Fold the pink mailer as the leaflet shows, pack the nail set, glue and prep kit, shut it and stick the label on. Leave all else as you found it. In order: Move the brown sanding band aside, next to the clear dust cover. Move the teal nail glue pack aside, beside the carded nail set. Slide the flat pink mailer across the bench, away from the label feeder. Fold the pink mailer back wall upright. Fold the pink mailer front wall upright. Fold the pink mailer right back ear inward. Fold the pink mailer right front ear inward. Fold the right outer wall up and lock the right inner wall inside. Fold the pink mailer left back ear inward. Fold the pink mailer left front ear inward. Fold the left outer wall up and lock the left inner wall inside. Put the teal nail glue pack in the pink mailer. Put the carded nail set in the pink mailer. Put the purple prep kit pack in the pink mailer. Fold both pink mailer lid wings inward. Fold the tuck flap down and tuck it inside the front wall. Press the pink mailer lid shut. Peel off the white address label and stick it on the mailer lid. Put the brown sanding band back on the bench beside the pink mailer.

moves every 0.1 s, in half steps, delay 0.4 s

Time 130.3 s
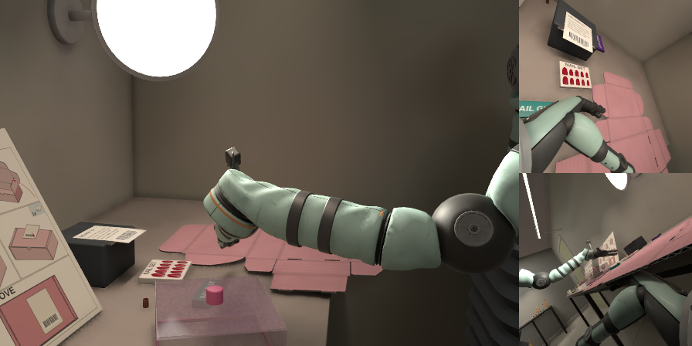C510 R566581502519504402404483480081t513489603i518589604m504589605e645563526 L496558463552513584569436467080t513510603i518411604m503410606e560540392

R490436501 L502500501
R496460500 L505520518496502502500
R500486500 L508540536492504502500
L510544544493502500500
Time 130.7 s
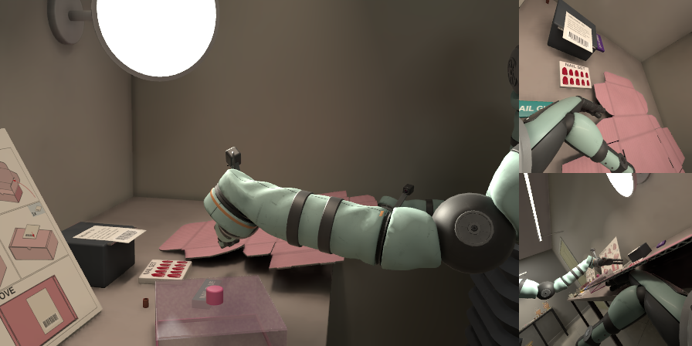C510 R564566502520504402404483480081t513489603i518589604m504589605e647561530 L496558463552513584569436467080t513510603i518411604m503410606e560540392

L510538547496502500500
L511524550500500500500
L512516552504496500500
L513510554504496500500
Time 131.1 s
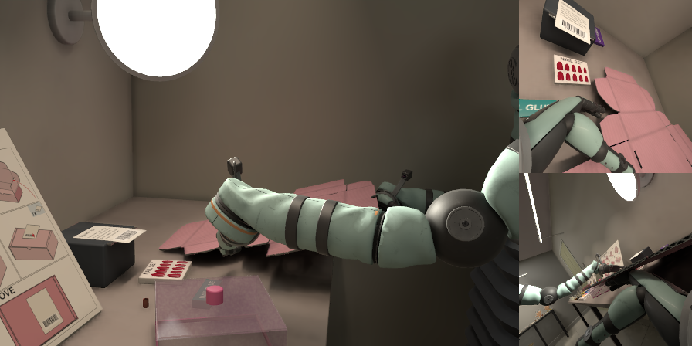C510 R564562502519504402403483480081t513489603i518589604m504589605e647561531 L498566470554516583569435468080t513510603i518411604m503410606e559539397

R503502499 L513506551504496500500
R508524498 L508500531
R512550496
R512560496 L503496499
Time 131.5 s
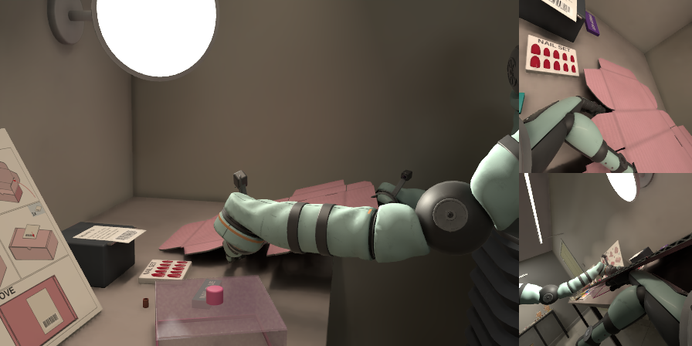C510 R564562502519503402403483480081t513489603i518589604m504589605e647561531 L500571482553515584569435468080t513510603i518411604m503410606e560539406

R512562496
R509562496
R507562497
R507562497
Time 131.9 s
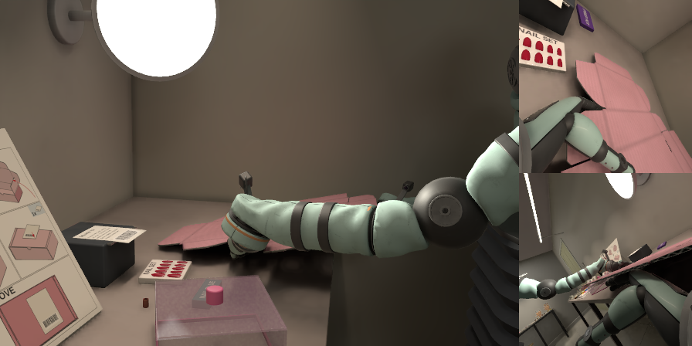C510 R565571502519503402403483481081t513489603i518589604m504589605e647562529 L501571486552514584569436468080t513510603i518411604m503410606e560538408

R510558499
R533536504
R560512510503502499500
R562482511506508499500 L504496498
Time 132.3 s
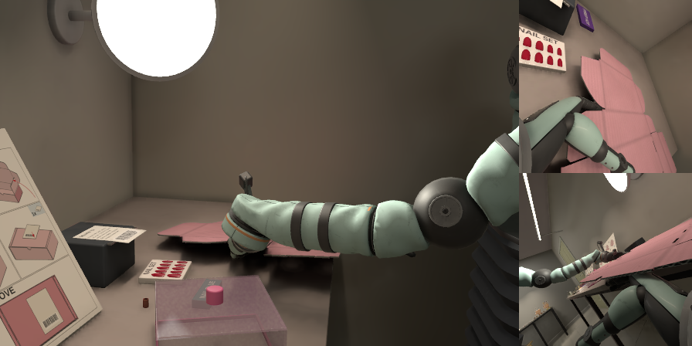C510 R567584502519503402404482480081t513489603i518589604m504589605e645562528 L501571486552514584569435468080t513510603i518411604m503410606e560538408

R546456510508514495500
R519442507510520492500
R491434504514524490500e555484495
R453442499518516487500e513492518
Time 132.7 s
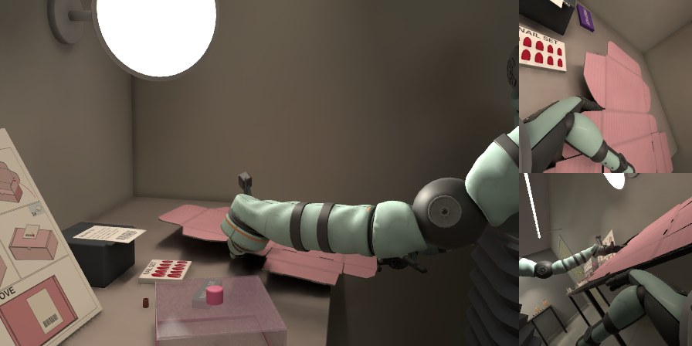C510 R577590504516505401403483483081t513489603i518589604m504589605e652561527 L501571486552514584569435468080t513510603i518411604m503410606e560539408

R422460495519504486500e459504535
R403470495521500485500e427510544
R399476495524498485500e413506544
R402480494524498485500e405500541
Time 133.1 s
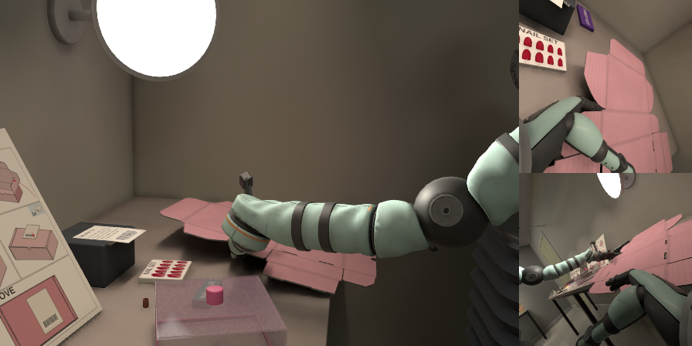C510 R576579505504514401401491495081t513489603i518589604m504589605e664559525 L501571486552514584569436468080t513510603i518411604m503410606e560538408

R412484493523498486500e406494535
R438504493515500491500
R461522494 Li500501500
R478534493
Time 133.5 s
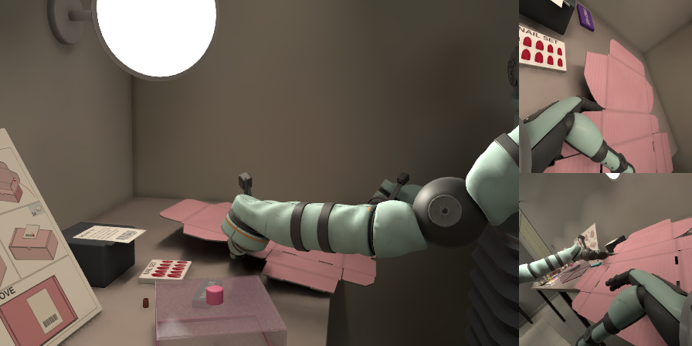C510 R552574504508531405400506493081t513489603i518589604m504589605e645560537 L501571486552514584569435468080t513510603i518411604m503410606e560538408

R487536494
R496526495
R500516496m493505501
Rm491505501
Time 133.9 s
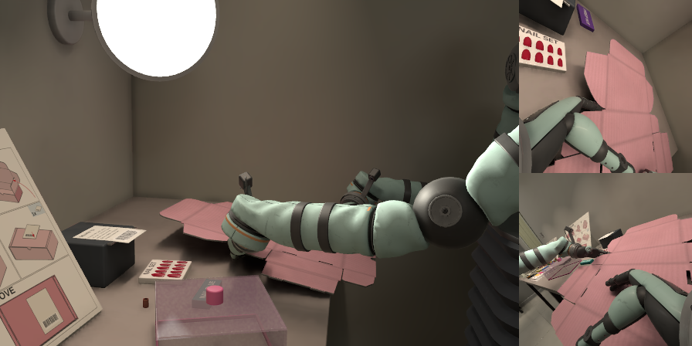C510 R542577503510537408401510493081t513489603i518589604m504589605e635559538 L501571486552514584569435468080t513510603i518411604m503410606e560538408

Rm490506501
Rm489507501 Li502504502
Rm488508500
R502510494503498492500m486509500 Li503505502
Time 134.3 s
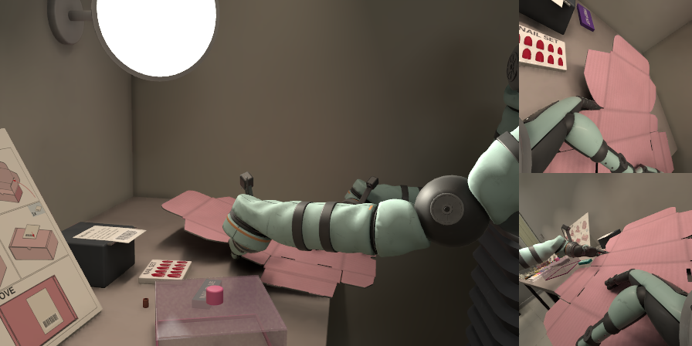C510 R541580503508537407400507494081t513489603i520589604m511586605e633560536 L501571486552514584569435468080t513510603i517409603m503410606e560538409

Rm485509499 Li502506502
Rm484510499 Li502506502
Rm484511498
Rm483511498 L502494501501502503500i502505501
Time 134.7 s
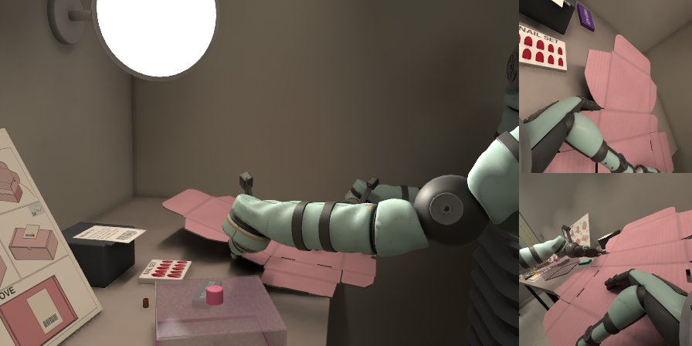C510 R541580503508537407400507494081t513489603i519588605m510585606e633560536 L501571486552514584569435468080t513510603i517408603m503410606e560538409

Rm482512498 L510486504502504511500
Rm481512497 L519478503504504519500i502506502
Rm481513497 L531480501503504525500i502507502m500500499e532538468
Rm480513497 L540484497503504528500i502509503e534538458
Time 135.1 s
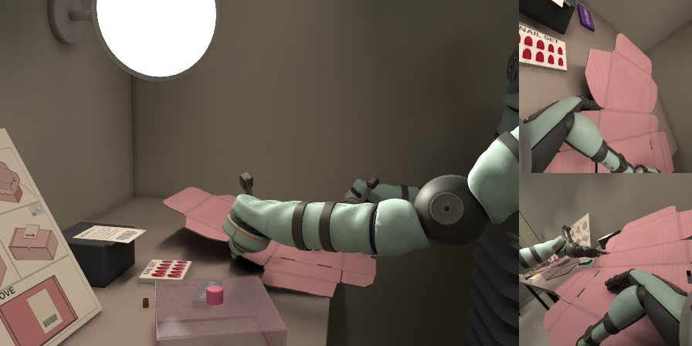C510 R541580503508537407400507494081t513489603i519589604m509586606e633560536 L501571486552514584569436468080t513511603i517410604m503410606e560538409

Rm482514496 L544488495505510529500i502511503e530530457
Rm481513496 L542494494504514531500t500492501i501510503m500503500e520520461
L524504499501512532500t500491501i500505501m500506500e509510470
Rm480513495 L508512505497508531500t500492501i499502501e501502484
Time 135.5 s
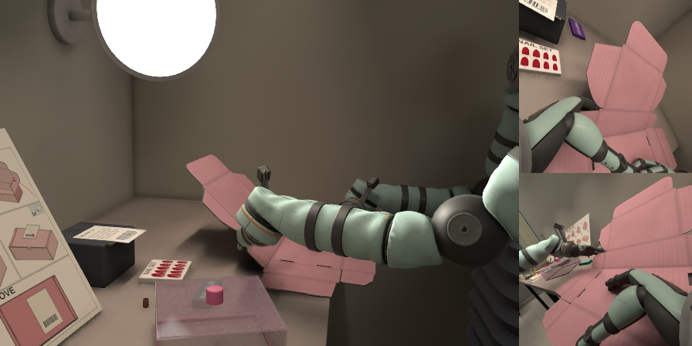C510 R541580503508537407400506494081t513489603i518589604m506587606e633560536 L507568485550522584579449466080t513511603i518412604m503410605e566545402

Rm480513495 L503514507494504532500t500498500i499502500m500501500e504502493
Rm479513495 L500514504494504532500t500496501i499505501m500501501e510506499
Rm479514495 L498512506493504533500t500492502i499508502m500502501e509508501
L500512507493500533500t500489502i500509502m500504501e507506493
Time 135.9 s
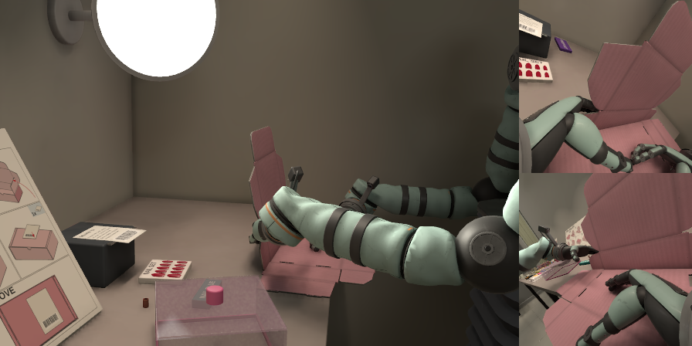C510 R541579503508537407400506494081t513489603i518589604m505588606e633560536 L512569485550534580586469459075t513502604i518415605m503414605e568548395

Rm478514494 L500512507494496532500e509506487
L502512508496494533500t500494500i500506501e517512492
L502512508496492533500i500504500m500501500
Rm478514494 L502512508496492533500t500498499m500501500
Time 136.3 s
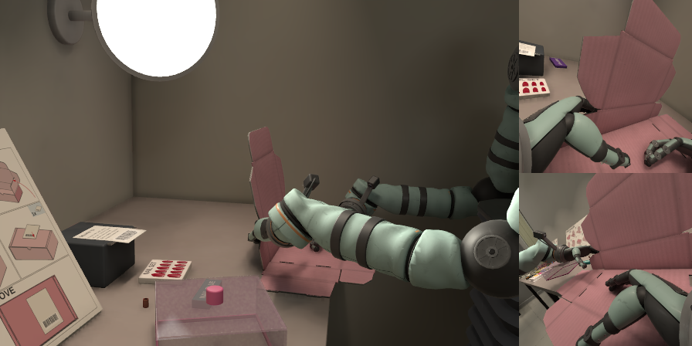C510 R541579503508537407400506494081t513489603i518589604m505588606e633560536 L511572486540549577591489460064t513495606i517420606m503416606e570549394

Rm477514494 L502512508494492532500t500498500i501503500m500502500e522514500
Rm477515493 L502510508495492530500t500497499i501503500m500503500e517510496
L503504507497496519500t500497499i501504499m500504499e510506499
L503502507t500497499
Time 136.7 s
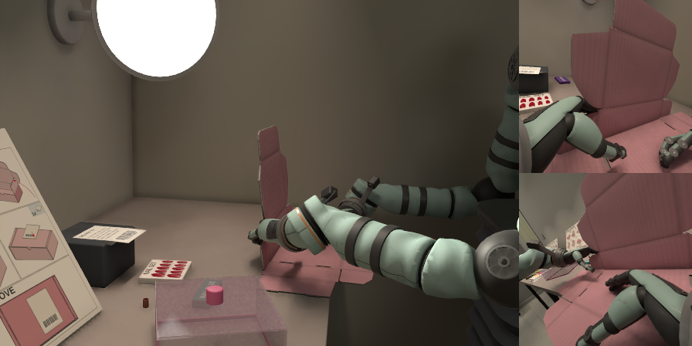C510 R541579503508537407400506494081t513489603i518589604m505588605e633560536 L511575487522558578593511465055t513489606i517425607m503418606e575552393

Rm476514493 Lt500493498i500508499m500507499
Lt499508499i501499499m500505500
L501502506498500503500t500511500i501496500m500502501
Rm476514493 L500510507502502511500t500513500i501492499m500498500
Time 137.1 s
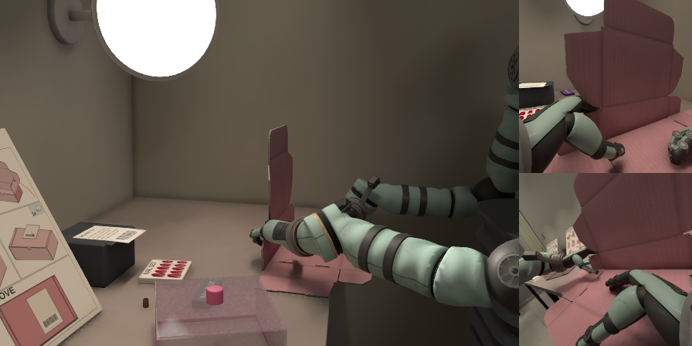C510 R541579503508537408400506494081t513489603i518589604m504589605e633560536 L511576487511562578592523469047t513486605i517429606m503422605e577553392

R499516497 L502516508504504519500
L502518508507504523500i501496500
L501518506508504521500m500499500
L499516502
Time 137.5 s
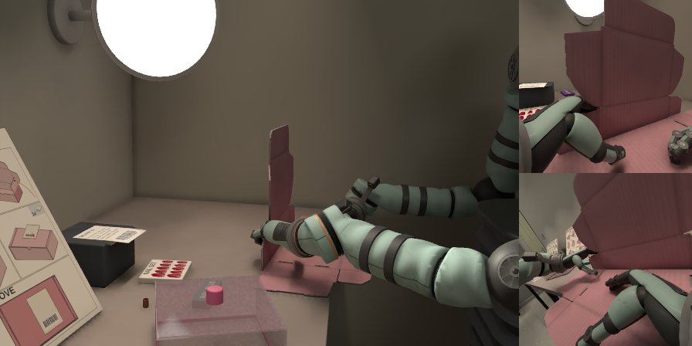C510 R541579503508537407400506494081t513489603i518589604m504590605e633560536 L511576487510561579592525469052t513492605i517427605m503426605e577553392

L497514501498500503500t497502500i501502500
Lt495502500
Rm477512494 Lt493502500i500503500
R500512500 Lt492502500i500502501
